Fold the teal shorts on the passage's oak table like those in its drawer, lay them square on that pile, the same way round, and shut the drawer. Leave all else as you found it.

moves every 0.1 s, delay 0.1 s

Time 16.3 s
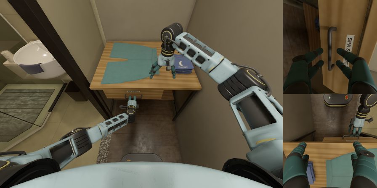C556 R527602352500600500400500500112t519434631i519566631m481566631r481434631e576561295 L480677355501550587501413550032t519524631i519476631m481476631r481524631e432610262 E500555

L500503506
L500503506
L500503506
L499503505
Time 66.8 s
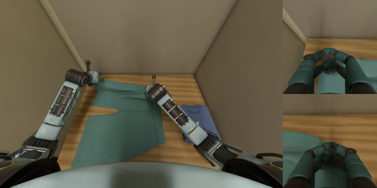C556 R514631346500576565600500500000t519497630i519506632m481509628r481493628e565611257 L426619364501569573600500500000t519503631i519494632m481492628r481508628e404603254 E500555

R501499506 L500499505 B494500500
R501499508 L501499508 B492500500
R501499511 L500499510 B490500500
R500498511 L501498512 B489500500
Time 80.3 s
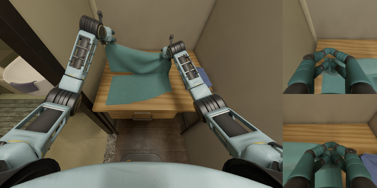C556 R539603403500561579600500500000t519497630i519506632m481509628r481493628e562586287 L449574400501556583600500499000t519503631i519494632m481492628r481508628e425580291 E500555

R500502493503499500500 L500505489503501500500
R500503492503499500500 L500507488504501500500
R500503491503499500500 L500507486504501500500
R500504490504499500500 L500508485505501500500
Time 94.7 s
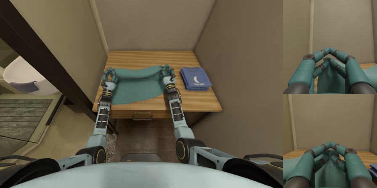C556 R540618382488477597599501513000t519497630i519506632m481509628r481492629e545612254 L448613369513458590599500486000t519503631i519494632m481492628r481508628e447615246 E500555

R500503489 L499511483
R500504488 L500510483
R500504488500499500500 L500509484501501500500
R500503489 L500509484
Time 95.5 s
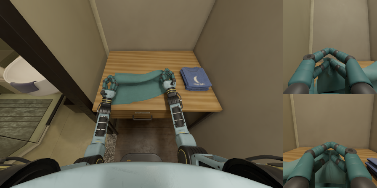C556 R540620376487479597599501514000t519497630i519506632m481509628r481492629e546614248 L448620360515458590599500484000t519503631i519494632m481492628r481508628e447616239 E500555

R500501493 L500504491
R500501494 L500502493
L500501495
hold
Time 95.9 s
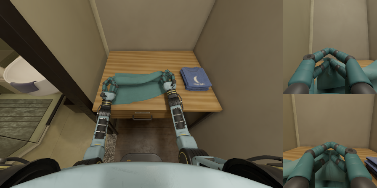C556 R540621374486480597599500514000t519497630i519506632m481509628r481492629e547615246 L448621358515458590599500484000t519503631i519494632m481492628r481508628e447616237 E500555

hold
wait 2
R500500498 L500499498
R500500498500499500500 L499499497
R500500497 L499500496
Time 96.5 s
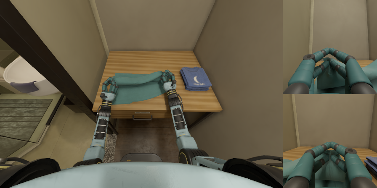C556 R540621374486479597599500515000t519497630i519506632m481509628r481492629e547615246 L448621357515458589599500484000t519503631i519494632m481492628r481508628e447616237 E500555

R500499497 L499500494501500500500e503500498
R500500496 L499500492e504500497
R500500495 L498499491
R500501494 L498499490
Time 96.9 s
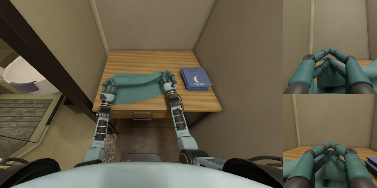C556 R540621373485480597599500515000t519497630i519506632m481509628r481492629e547615245 L448621355515457589599500484000t519503631i519494632m481492628r481508628e448616235 E500555

R500500494 L498499489501500500500
R500500494 L498499489
R500500494 L498499489
R500500494 L498499490
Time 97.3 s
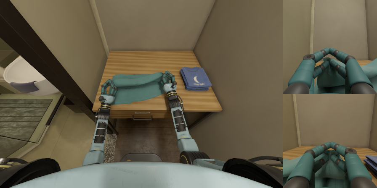C556 R539622371485480597599500515000t519497630i519506632m481509628r481492629e548615243 L447621352515457589599500484000t519503631i519494632m481492628r481508628e448616232 E500555

R500501495 L498500490501500500500
R500501495 L498500491
R500500496 L498500492
R500500496 L499500494
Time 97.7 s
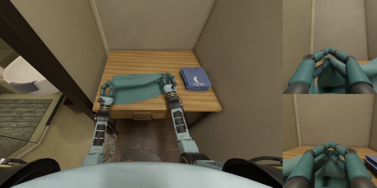C556 R539622370485480597599500515000t519497630i519506632m481509628r481492629e547616242 L446621349515456589599500484000t519503631i519494632m481492628r481508628e447616230 E500555

L499499495
hold
hold
hold
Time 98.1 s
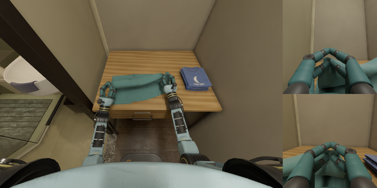C556 R539622369485480597599500515000t519497630i519506632m481509628r481492629e547616242 L446621348515456589599500484000t519503631i519494632m481492628r481508628e447616229 E500555

hold
R500499498t500527480i500457461m500466474r500534473 L500499498t500473479i500542462m500535473r500466474
R500499497501501500500t500508492i500478483m500483490r500517489 L500499497t500491492i500522483m500517489r500484490
R500499496t500482500i500511497m500511501r500488501 L500499496t500518500i500488497m500489501r500512501
R500499496t500475501i500527499m500524503r500475502 L500500496t500526501i500473499m500476503r500525503
R500499496t500474502i500528501m500528503r500472503 L500500496t500526502i500472501m500472503r500528503
R500499496m500519502r500480502 L500500496m500480502
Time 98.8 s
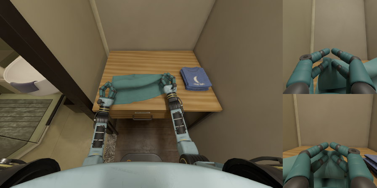C555 R539622369486479597599500514024t519479631i519519631m481521630r481479630e547616241 L446621347515456589599500484025t519522631i519481630m481479630r481521630e447616228 E500555

R500500496m500508500r500492500 L500499496m500492500r500508500
R500500496m500501500r500499500 L500499496m500499500r500501500
R500500496 L500499496
R500499496 L500499496
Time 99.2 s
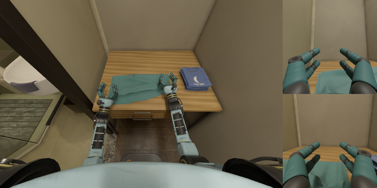C555 R539622368486479597599500514049t519467631i519533631m481534631r481466631e546616240 L446621346515456589599500484049t519533631i519467631m481466631r481534631e447616227 E500555

R500499496 L500499496
R500499496 L500500496
R500499495499500500500 L500500494
R501500493 L499500492499500500500
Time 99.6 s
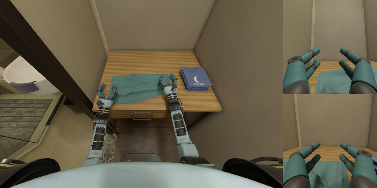C555 R539622367486479597599500514049t519467631i519533631m481533631r481467631e547616239 L446621345515456589599500484049t519533631i519467631m481467631r481534631e448616226 E500555

R501500491498499500500 L499500490498500500500
R501500488 L499500488498500500500
R501500487498499500500e501501487 L499500486497500500500
R502500485498500500500e501501485 L499499484497501500500
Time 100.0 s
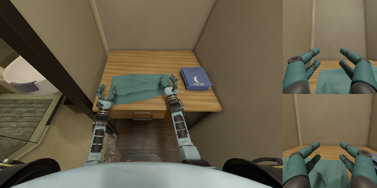C555 R540622364485481597599500515049t519467631i519533631m481533631r481467631e548617235 L446622342515458590599500484049t519533631i519467631m481467631r481534631e447616222 E500555

R502500484498500499500e503501483 L498499483497501501500
R502499482497500499500e507501481 L498499482496501501500
R502499480497499499500 L498499480496501501500
R502499479497499500500 L498499479495500501500
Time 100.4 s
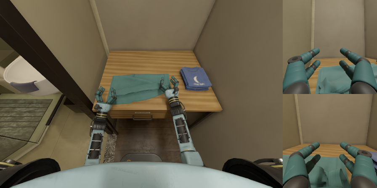C555 R540622359485484598599500515049t519467631i519533631m481533631r481467631e550617229 L445621337516463591598500483049t519533631i519467631m481467631r481534631e446614215 E500555

R502499479497499499500 L498499478495500501500
R502499478496499500500 L498499479495501501500
R502498478496499499500 L498499478495501501500e497491477
R503498477496499499500 L498498478495501501500e497490476
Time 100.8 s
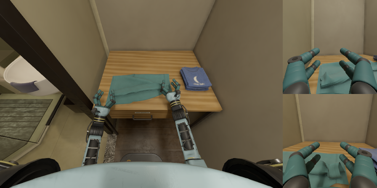C555 R541623352484489598599500516049t519467631i519533631m481533631r481467631e554616222 L444621330517469593598500482049t519533631i519467631m481467631r481534631e444612207 E500555

R503497477496499499500 L498497478495501501500e496489476
R502496477496499499500 L498496479494501501500e493489476
R503495478496499499500 L497495479494501501500
R503495479496499499500 L497495480494501501500
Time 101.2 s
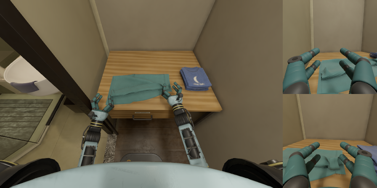C555 R542622345483494598599500517049t519467631i519533631m481533631r481467631e559615214 L444621324518475595598500481049t519533631i519467631m481467631r481534631e442608199 E500555

R503495480496499500500 L497495481495501501500
R502495482496499500500 L498495483495501501500
R502495483496499500500 L498495485495501501500
R502494485497499499500 L499495486496501501500
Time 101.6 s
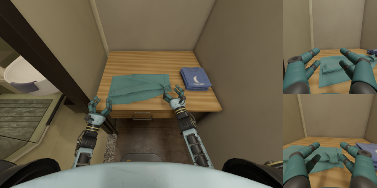C555 R542620338482499598598500518049t519467631i519533631m481533631r481467631e565612209 L443619318520482596598500480049t519533631i519467631m481467631r481534631e439604192 E500555

R502495487498499499500 L499495488496501501500
R501496489498499499500 L499496490
R501497492 L499497493498501500500
R501498495 L499498495
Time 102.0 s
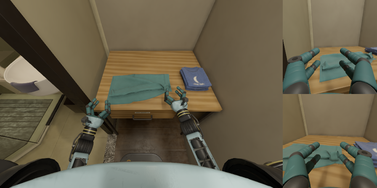C555 R543619334481502598598500519049t519467631i519533631m481533631r481467631e569610205 L442618314521487597598500479049t519533631i519467631m481467631r481534631e436601188 E500555

R501499497 L500499497499500500500
hold
hold
L500500500
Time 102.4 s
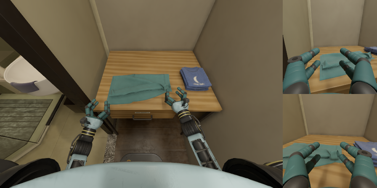C555 R543619333480503598598500520049t519467631i519533631m481533631r481467631e569610205 L442618313521488597598500479049t519533631i519467631m481467631r481534631e436600187 E500555

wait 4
R500500501 L499501501
hold
hold
R499500500
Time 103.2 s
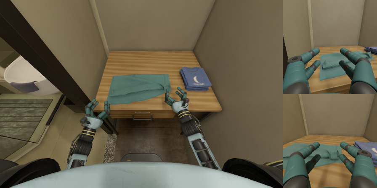C555 R543619333480503598598500520049t519467631i519533631m481533631r481467631e569610205 L442618313521488597598500479049t519533631i519467631m481467631r481534631e436601188 E500555

hold
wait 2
R500500500499499500500t500488500i500512500m500512500r500488500 Lt500512500i500488500m500489500r500511500
R500499501498499500500t500476500i500524500m500523500r500477500 L500499502t500524500i500476500m500477500r500523500
R500499503t500469500i500531500m500531500r500469500 L501499504498500501500t500531500i500469500m500469500r500531500
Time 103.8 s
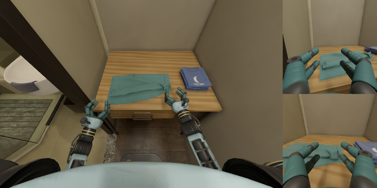C555 R543619333480504598598500520069t519456632i519542631m481542631r481458632e571610205 L442618313521488597598500479070t519544632i519458631m481458632r481542631e436601188 E500555

R499498504498500500500 L502499506i500476500
R499498506497500499500 L502499508496500501500
R498497507497500499500 L502499510496500501500
R498497509496500499500i500502500 L503499513495500501500
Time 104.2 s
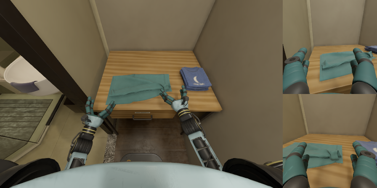C555 R543618335480506598598500520112t519434631i519565631m481566631r481434631e574610208 L443618316521491597598500479112t519566631i519434631m481434631r481566631e433602189 E500555

R498497511496500499500 L504499515494500501500
R497497512495500499500 L504498517493500501500
R497496514494500499500e520500523 L504498519493500502500
R496496515494501499500e520499526 L505498521492500502500
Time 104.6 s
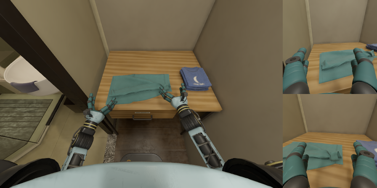C555 R542617339480512597598500520112t519434631i519566631m481566631r481434631e579611214 L444618321521499598598500479112t519566631i519434631m481434631r481566631e425604193 E500555

R496496516493501499500e520498528 L505498522491499502500
R496497516493501498500 L506498524490499502500
R495497517492500498500 L506498524490499502500e455502538
R495498518492500498500 L507498525489500502500e454500544
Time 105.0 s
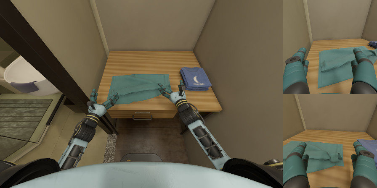C555 R540617344481520596598500519112t519434631i519566631m481566631r481434631e584610223 L446618329520509597598500480112t519566631i519434631m481434631r481566631e413606203 E500555

R495498519492501498500 L506498526489499502500e457498548
R494498520491501498500 L507498527488499502500
R493497520491501499500 L507499528488499503500
R493498521491501498500 L508498529487499503500
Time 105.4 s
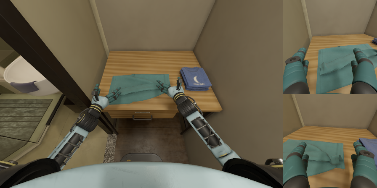C555 R539616351483530594598500518112t519434631i519566631m481566631r481434631e586610234 L449617338518522596598500481112t519566631i519434631m481434631r481566631e401605219 E500555

R493498521491501499500 L508498529487499503500
R492499522490501498500 L509499530486499503500
R492500524489501499500 L510500531485499502500e498496554
R491502525489501498500 L510502533484499502500e504496556
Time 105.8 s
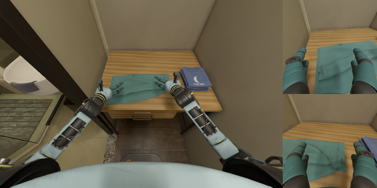C555 R536617359485540590599500516112t519434631i519566631m481566631r481434631e584609245 L451618349516537592599500483112t519566631i519434631m481434631r481566631e399605236 E500555

R490504527489502498500 L511503535483499502500e511496556
R488506527488502498500 L512505536483498503500e518496554
R488507528488502498500 L512507536483498503500
R488509527488503499500 L512509535483498502500
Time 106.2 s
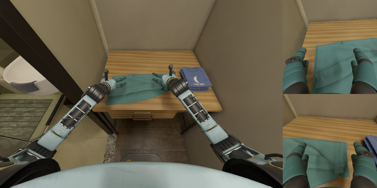C556 R533619368488552585599500514112t519434631i519566631m481566631r481434631e578607258 L455620361512554583599500485112t519566631i519434631m481434631r481566631e404604254 E500555

R488510525489503499500 L512510533484498502500
R488511522490503499500e479489531 L511511530485498501500
R489512519490502499500 L510512526487497501500
R492512516491503499500 L508512521489497501500
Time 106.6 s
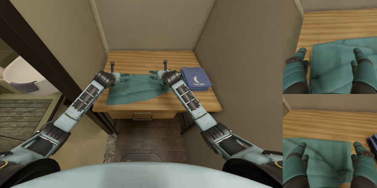C556 R529623376492562578599500510112t519434631i519566631m481566631r481434631e571604268 L458625371509568573599500488112t519566631i519434631m481434631r481566631e413601267 E500555

R494512513493503499500 L506512516490497501500
R496512509494503499500 L504512511492497501500
R497513506495502500500 L503512508494498501500
R497513504496502500500 L503512507495498501500
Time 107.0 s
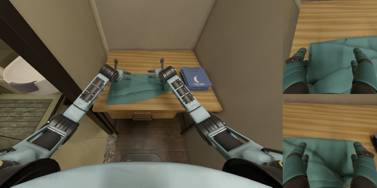C556 R527628380495568573600500507112t519434631i519566631m481566631r481434631e566602273 L460629376506575565600500491112t519566631i519434631m481434631r481566631e419599274 E500555

R498513504497502500500 L502513506496498500500
R498514504497502500500 L502513505496498500500
R498514503497502500500 L501514504496498500500
R498515502497502500500 L502513504497498500500
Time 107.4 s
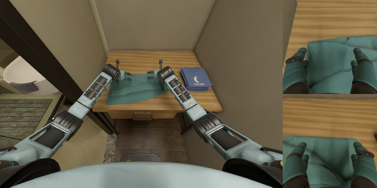C556 R526633382496571570600500505112t519434631i519566631m481566631r481434631e563601274 L461634378504579561600500493112t519566631i519434631m481434631r481566631e423598276 E500555

R499514502497502500500 L501513503497498500500
R499514502498502500500 L501513502498498500500
R499513501498502500500 L501512501498498500500
R499513500 L501512501498498500500
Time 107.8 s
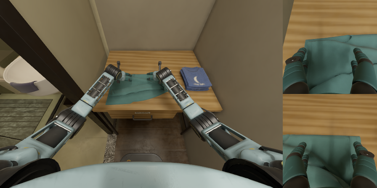C556 R526638383498573568600500503112t519434631i519566631m481566631r481434631e560600276 L461639379503581559600500496112t519566631i519434631m481434631r481566631e426597278 E500555

R499512500498502500500 L500511501
R500511500 L501510501499498500500
R500510500 L500509500
R500509499500501500500 L500508500
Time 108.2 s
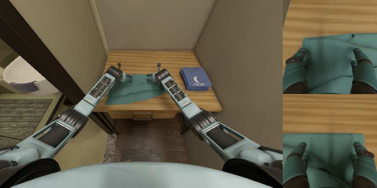C556 R526642383499574567600500501112t519434631i519566631m481566631r481434631e558600276 L461643380502582558600500498112t519566631i519434631m481434631r481566631e428597278 E500555

R500508499500501500500 L500507499500499500500
R500507499 L500506499
R500505499 L500505499
R500503499 L500503499
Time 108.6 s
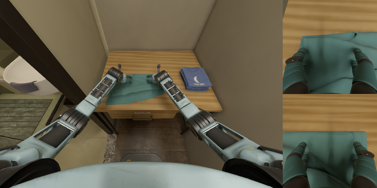C556 R526645383500574567600501500112t519434631i519566631m481566631r481434631e557600276 L461645380501582558600500499112t519566631i519434631m481434631r481566631e429597278 E500555

R500502499
hold
L500500499
hold
R501499499500501500500
hold
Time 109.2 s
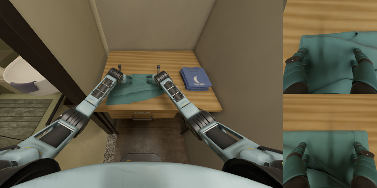C556 R526646383500575567600500500112t519434631i519566631m481566631r481434631e557600276 L461646380501582558600500499112t519566631i519434631m481434631r481566631e429597278 E500555

hold
R500500499
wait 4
R500499498 L500498498
Rm500499501r500501500 Le499497503
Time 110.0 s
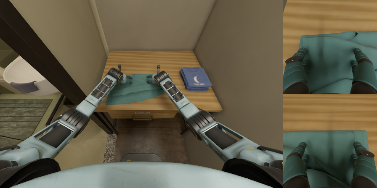C556 R526646383500575567600500499112t519434631i519566631m481566631r481434631e557600276 L461646380501582558600500499112t519566631i519434631m481434631r481566631e429597278 E500555

R501499498
hold
hold
hold
R500499498 L500499498500499501500
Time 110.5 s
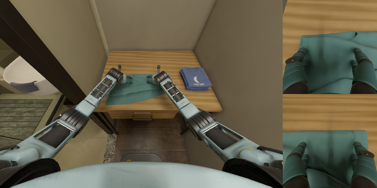C556 R526646383500575567600500499112t519434631i519566631m481566632r481434631e557600276 L461646380501582558600500499112t519566631i519434631m481434631r481566631e428597278 E500555

R500499497500500499500 L500499497
R500499496m500500499r500499500 L501500495
R500500494 L501500494
R500500492 L500500492
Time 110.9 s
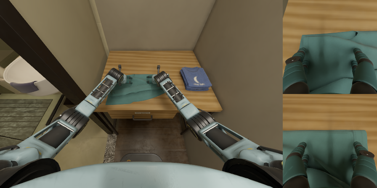C556 R526646382501575567600500499112t519434631i519566631m481565631r481434631e557600275 L461646379500582558600500499112t519566631i519434631m481434631r481566631e428598278 E500555

R500499491m500501500 L500499490
R500499490r500501500 L500499488
R500499488499500500500e507504496 L500499487
R500500487 L500499486
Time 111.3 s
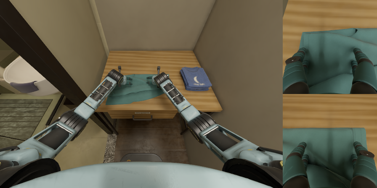C556 R526646379501575566600500499112t519434631i519566631m481566631r481434631e559602273 L461645376500582558600500500112t519566631i519434631m481434631r481566631e426599275 E500555

R500499486 L500500484499500500500
R500499486499500500500 L500500484
R500499485498500500500 L500500483
R501499484 L500500483
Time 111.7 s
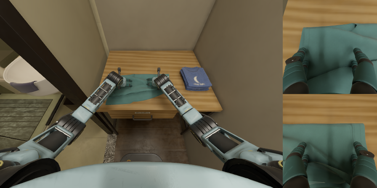C556 R526645375501576565600499499112t519434631i519566631m481566631r481434631e561604271 L461645371500582557600500500112t519566631i519434631m481434631r481566631e424602272 E500555

R501500484 L500500482
R501500484499500500500 L500500482e491504490
R500499484 L500500482e491503490
R500499484498500500500 L500500482e491503491
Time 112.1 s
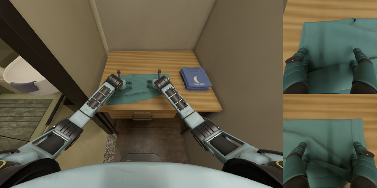C556 R526645370501577564600499499112t519434631i519566631m481566631r481434631e563606267 L461646365500582557600500500112t519566631i519434631m481434631r481566631e421604268 E500555

R500499484 L499500482
R500500485 L500500483
R500499486499500500500 L500500484
R500500486 L500499485
